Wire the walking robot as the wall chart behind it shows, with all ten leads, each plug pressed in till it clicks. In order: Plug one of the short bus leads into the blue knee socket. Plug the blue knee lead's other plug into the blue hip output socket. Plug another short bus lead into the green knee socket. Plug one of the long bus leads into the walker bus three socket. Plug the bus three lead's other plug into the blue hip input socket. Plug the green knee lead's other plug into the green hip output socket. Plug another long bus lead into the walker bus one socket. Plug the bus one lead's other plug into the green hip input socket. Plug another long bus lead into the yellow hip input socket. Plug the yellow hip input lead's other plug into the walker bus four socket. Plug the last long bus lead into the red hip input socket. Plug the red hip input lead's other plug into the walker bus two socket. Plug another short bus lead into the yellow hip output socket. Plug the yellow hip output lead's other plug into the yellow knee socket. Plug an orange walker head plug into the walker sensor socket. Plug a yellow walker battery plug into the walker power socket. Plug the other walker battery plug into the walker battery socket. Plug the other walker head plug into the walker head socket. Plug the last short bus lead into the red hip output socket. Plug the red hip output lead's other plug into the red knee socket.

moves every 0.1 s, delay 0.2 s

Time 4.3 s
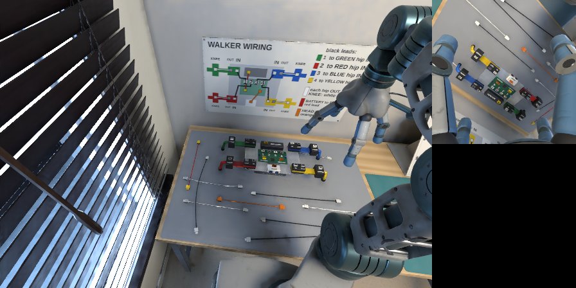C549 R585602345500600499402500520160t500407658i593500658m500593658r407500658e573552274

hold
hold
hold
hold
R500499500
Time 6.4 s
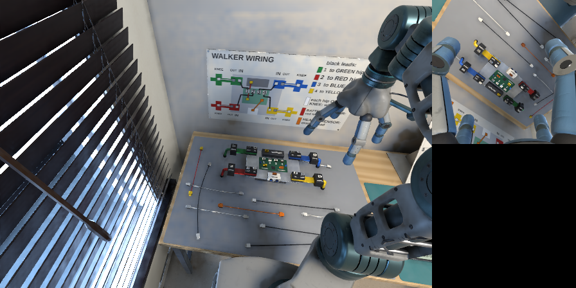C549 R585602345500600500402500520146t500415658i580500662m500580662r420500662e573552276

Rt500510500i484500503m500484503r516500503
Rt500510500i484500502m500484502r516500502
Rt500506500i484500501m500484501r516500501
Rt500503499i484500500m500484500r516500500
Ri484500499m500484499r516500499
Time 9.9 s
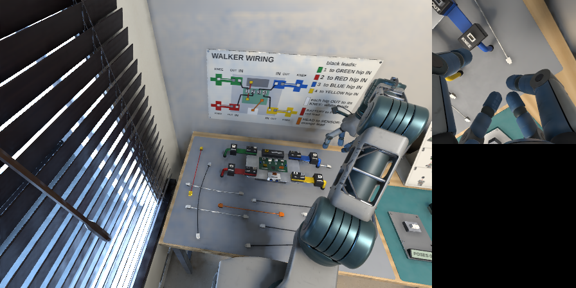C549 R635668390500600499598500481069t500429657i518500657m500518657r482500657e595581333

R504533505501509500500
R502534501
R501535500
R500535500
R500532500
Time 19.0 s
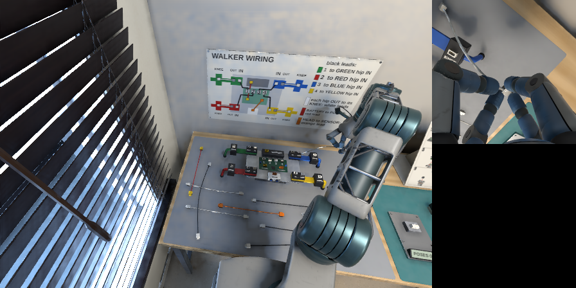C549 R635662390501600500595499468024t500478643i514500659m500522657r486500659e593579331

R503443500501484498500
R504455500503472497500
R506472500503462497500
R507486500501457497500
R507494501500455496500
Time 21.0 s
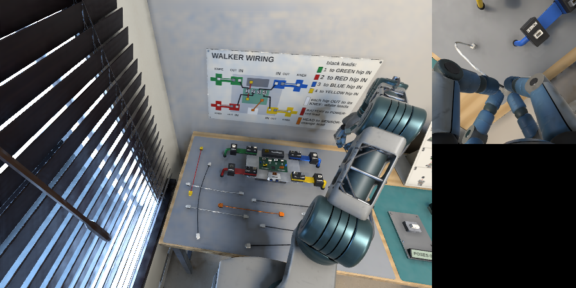C549 R631666388500600500515500599023t500478643i514500659m500520657r486500659e591577331

R471511504
R474508507
R476506509
R479505509
R487503506
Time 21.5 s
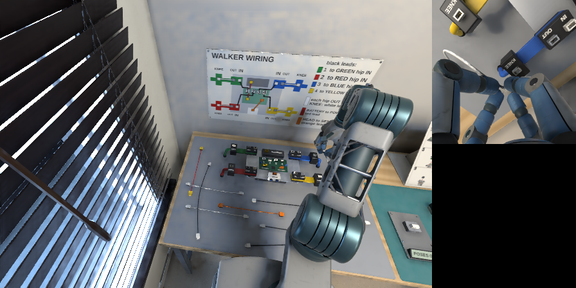C549 R614673390500600500515500599023t500478643i514500659m500520657r486500659e582575333

hold
hold
hold
hold
R501504500500499500500
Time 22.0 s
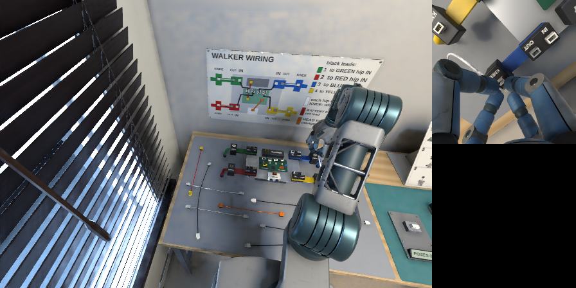C549 R610674391500600500515500599023t500478643i514500659m500520657r486500659e581575334

R501508501
R501509501
R500508501499500500500
R500506500
R500506501
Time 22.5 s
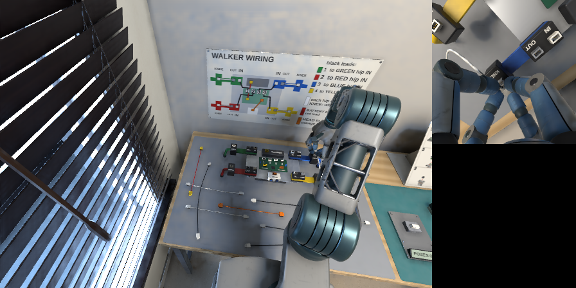C549 R611677392500600500514500599023t500478643i513500659m500520657r486500659e582577336

R500507500
R500508499i494500498m500498500r506500498
Ri491500496r509500496
R499506499i488500495r512500494
R500501499i487500494m500497500r514500493
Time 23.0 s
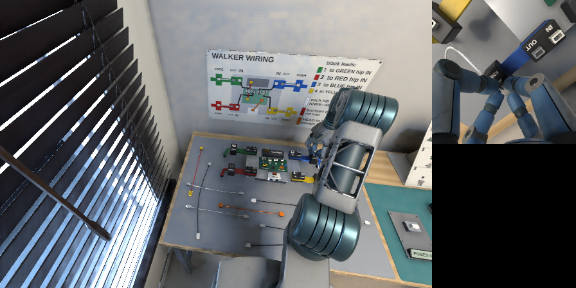C549 R611678392500600500514500599022t500479642i514500659m500519658r486500659e582578337

R500495500i486500493m500496500
R500490499m500495499
R500487497
R499490490
R498495486
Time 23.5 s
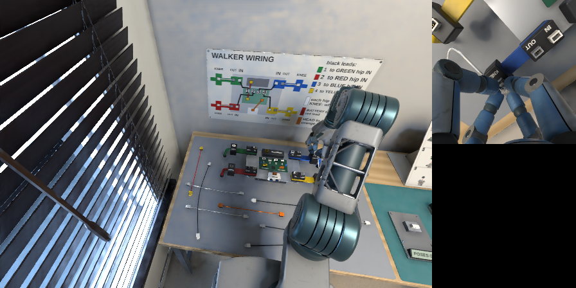C549 R611675392500600499514500599021t500478643i514500659m500518658r486500659e581576335

R499498490
hold
R499500500
hold
R499500500
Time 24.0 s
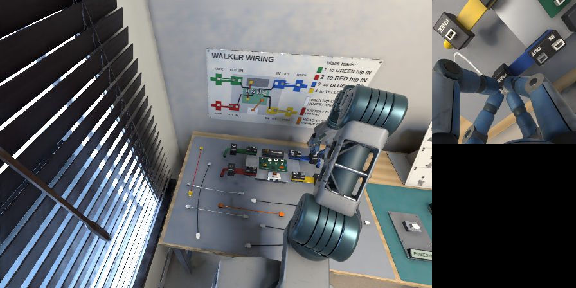C549 R610673388500600500514500599021t500478643i514500659m500518658r486500659e580573332

Rt500508503i493500496m500493498r507500496
Ri489500495m500492499r511500495
Rt500508503i486500493r513500493
Rt500508502m500491497r514500493
Rt500508502m500487494
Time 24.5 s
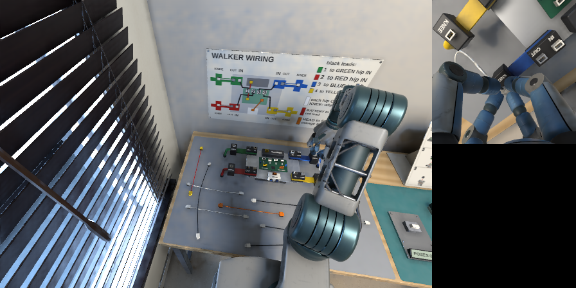C549 R610673388500600499514501599016t500482647i514500659m500518660r486500659e580573332

Rt500505503
Rt500501504m500487494
R501500500
hold
hold
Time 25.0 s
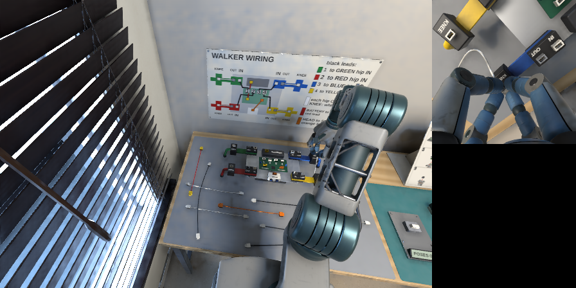C549 R610673388500600499514501599008t500485654i513500659m500512658r486500659e580573332

hold
R499502495
R498504491
R499507493
R500508498
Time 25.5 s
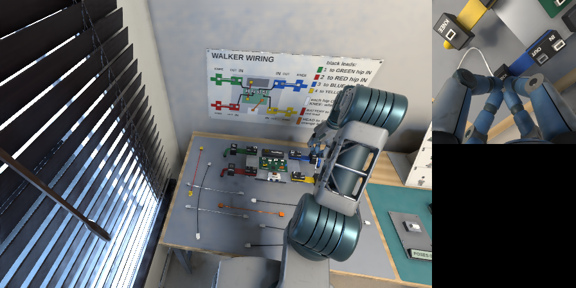C549 R610674386500600499514501599008t500485654i513500659m500512658r486500659e580572332

R500506502
R501505505t500498503i494500497m500503500r506500497
R501505507i491500495m500505500r510500495
R501505508i488500494m500508501r513500494
R501503508i486500493m500510503r513500494
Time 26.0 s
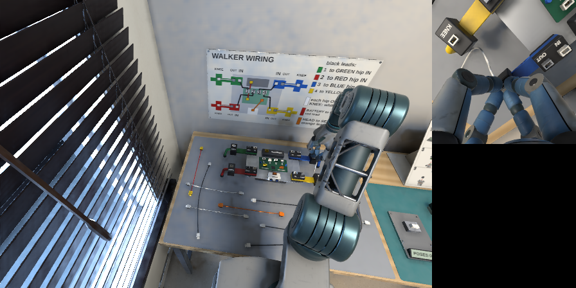C549 R610676386500600499514501599011t500480658i513500659m500511656r487500659e581573333

R501503509m500509504r513500494
R500503505i495500497m500499501r504500498
R500502503t500501499i499500500m500495499r499500500
Rt500502499i501500501
Rt500503499i501500501m500496499r499500501
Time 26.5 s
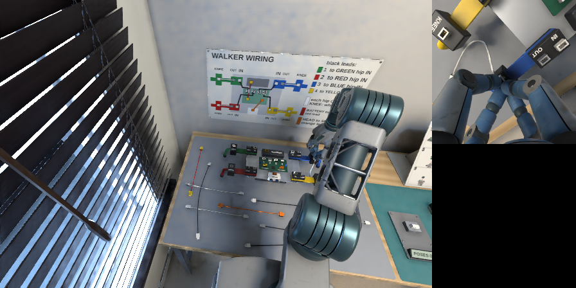C549 R610677389500600499514501599017t500481658i508500657m500518659r492500657e581575335

R500502502i501500500
Rt500504498
R500500501500500500500t500505499
Rt500506498
R500500501
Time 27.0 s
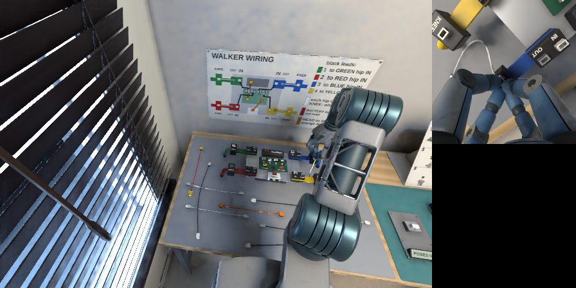C549 R610677389500600499515501599014t500482657i509500657m500515658r491500658e581575335

hold
Rt500504498
R500498502501499500500
R500492502502497500500t500503498
R500485501502496500500t500502498
